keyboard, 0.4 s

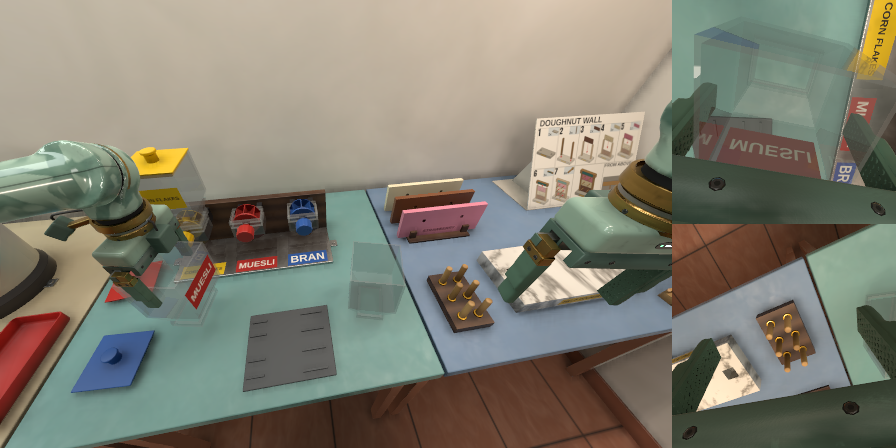R 264 247 150, 0 100 0, -100 0 3, 110. L -306 366 258, 0 100 0, 3 0 100, 102. Base. Camera 1309, 0 68 73, 100 0 0

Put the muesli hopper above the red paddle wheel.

L> d58 r78 w14 e28 x4
